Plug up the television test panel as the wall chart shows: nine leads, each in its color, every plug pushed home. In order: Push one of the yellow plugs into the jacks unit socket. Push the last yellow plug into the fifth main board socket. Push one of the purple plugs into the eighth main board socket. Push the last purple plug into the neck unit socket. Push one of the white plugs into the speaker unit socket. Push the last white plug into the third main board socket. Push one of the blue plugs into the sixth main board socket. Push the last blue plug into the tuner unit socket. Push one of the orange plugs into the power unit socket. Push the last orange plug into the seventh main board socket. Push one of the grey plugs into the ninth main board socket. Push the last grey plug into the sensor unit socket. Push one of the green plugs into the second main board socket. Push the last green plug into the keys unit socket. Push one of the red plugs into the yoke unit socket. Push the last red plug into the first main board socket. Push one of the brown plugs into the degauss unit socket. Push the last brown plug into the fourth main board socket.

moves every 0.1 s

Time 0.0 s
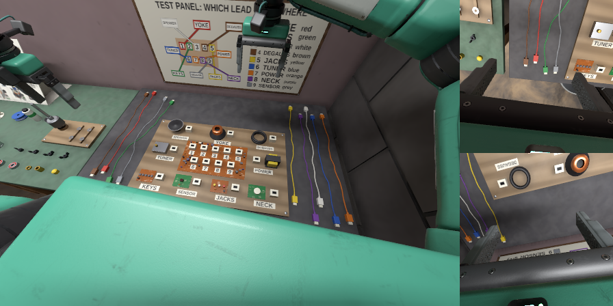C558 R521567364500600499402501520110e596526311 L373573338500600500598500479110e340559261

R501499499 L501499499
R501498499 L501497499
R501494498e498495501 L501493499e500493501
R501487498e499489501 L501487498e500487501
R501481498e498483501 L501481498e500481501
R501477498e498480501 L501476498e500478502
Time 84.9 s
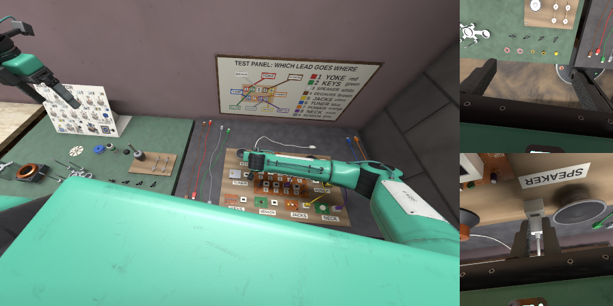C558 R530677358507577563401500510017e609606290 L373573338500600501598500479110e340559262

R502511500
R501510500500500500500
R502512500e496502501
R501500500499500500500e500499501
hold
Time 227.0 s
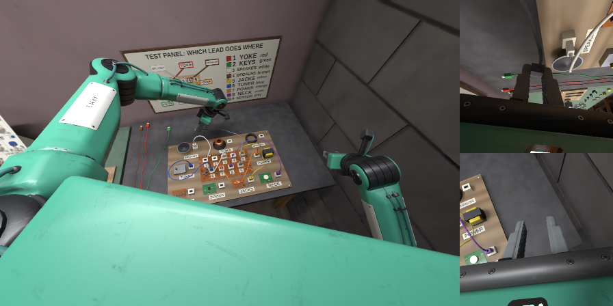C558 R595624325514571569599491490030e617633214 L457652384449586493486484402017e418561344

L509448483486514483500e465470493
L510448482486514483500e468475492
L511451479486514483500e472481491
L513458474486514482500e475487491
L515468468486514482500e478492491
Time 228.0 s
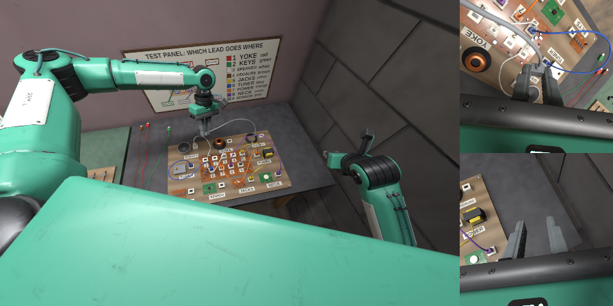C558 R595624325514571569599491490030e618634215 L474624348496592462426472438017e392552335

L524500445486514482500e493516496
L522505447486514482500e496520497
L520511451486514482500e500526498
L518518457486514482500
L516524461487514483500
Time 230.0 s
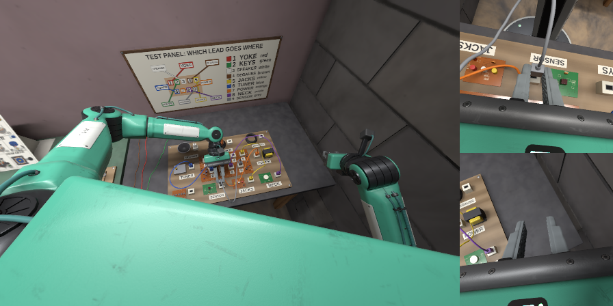C558 R595624326514571569599491490030e617634214 L489664314514568428402499480017e399589331

hold
hold
hold
hold
L500502499e503499502
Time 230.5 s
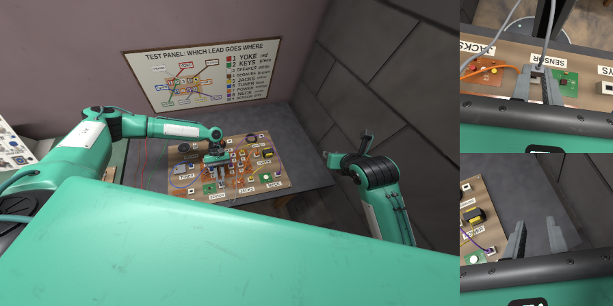C558 R595624326514571569599491490030e617634214 L489664313514568428402499480017e398588331

L501504498
L501505497
L501505497
L501505498
L500505499
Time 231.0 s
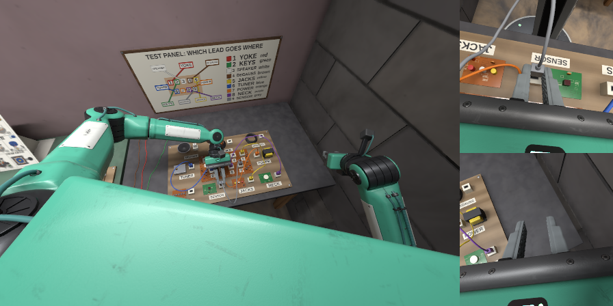C558 R595624326514571569599491490030e618634215 L489666313514568428402499480017e400589331

L499505499
L499505499
L500506499
L500506499
L499507498
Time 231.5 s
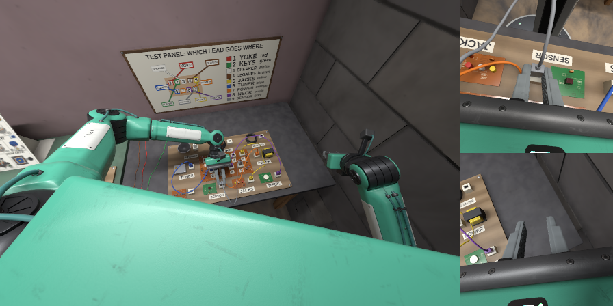C558 R595624326514571569599491490030e618634215 L489669313514568428402499480017e401591331

L499508498
L499509498
L499510498
L499510498
L499511498
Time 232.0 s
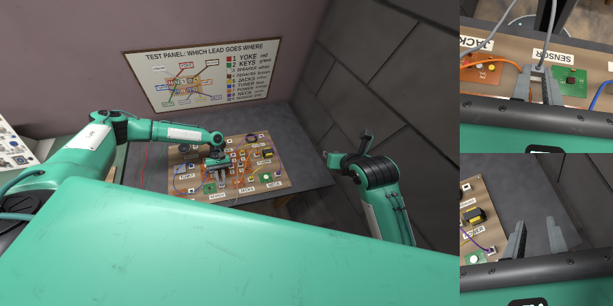C558 R595624326514571569599491490030e618634215 L489670314514568428402500480017e401592331

L499499499
hold
hold
hold
L500500499
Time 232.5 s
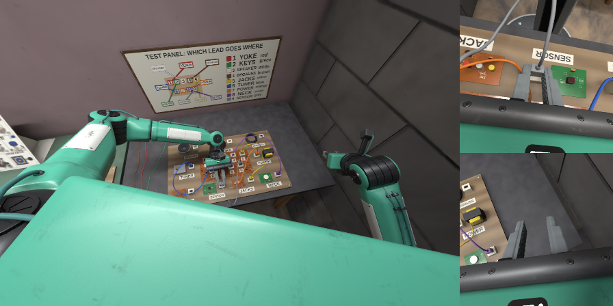C558 R595624326514571569599491490030e618634215 L489670313514569429402499480017e401592330

hold
L499500498
L499499498
hold
L499498498
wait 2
L499499499500500500500
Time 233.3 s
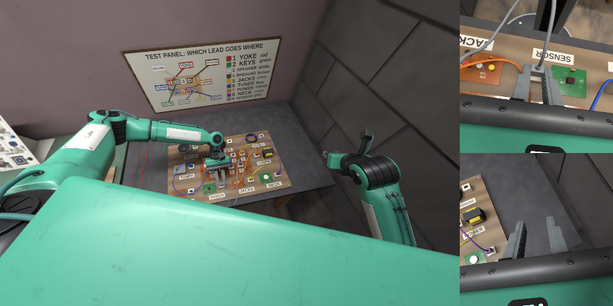C558 R595624325514571569599491490030e617634214 L489670313514569429402500480017e400592330

hold
hold
hold
L499499499500500500500
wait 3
L499499499500500500513
hold
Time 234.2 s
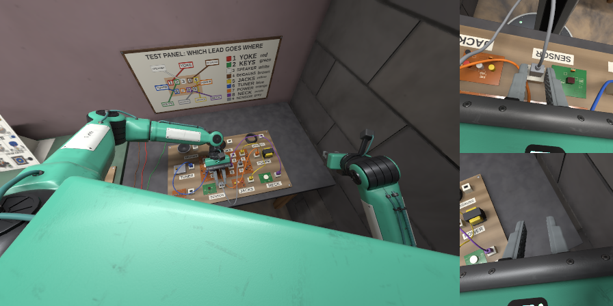C558 R595624325514571569599491490030e617634214 L489670313515569430402500480030e400592330

hold
hold
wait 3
L500497501499500500500
L499493504499501500500
L498486509499501500500
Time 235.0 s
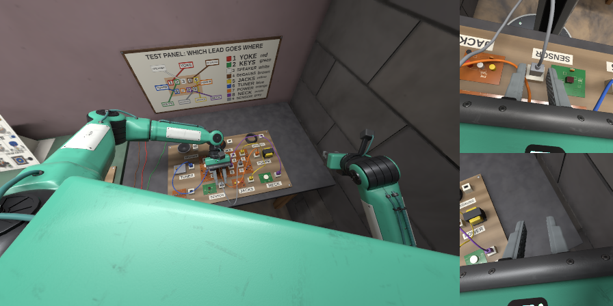C558 R595624326514571569599491490030e618634215 L489669314514569429402500480030e400591330

L497479514
L495472519
L494467521499498501500e496481506
L494466521499495505500
L494470516497492509500
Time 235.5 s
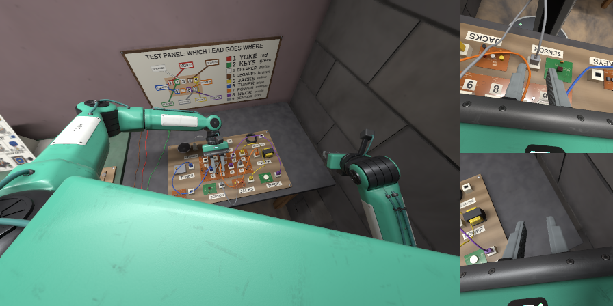C558 R595624326514571569599491490030e618634214 L487654324514568428403497477030e398583332

L494475509495488514500
L494481504494485518500
L494485500494482520500
L494487497493481522500e498487503
L493486496493480523500e497485503
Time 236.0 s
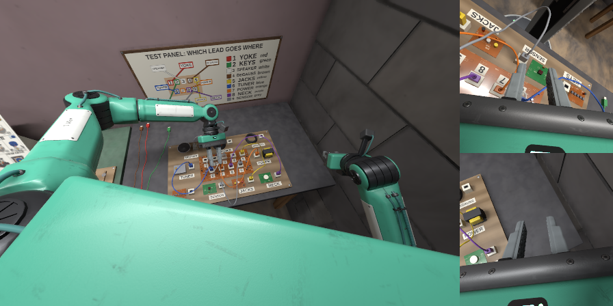C558 R595624325514571569599491490030e618634214 L484645326514565425419464454030e396576334

L492484496493480523500e494485501
L491482495493480522500e492486499
L490480495493480522500e492485499
L489479495493480523500e490484498
L488478494493480523500e489484497
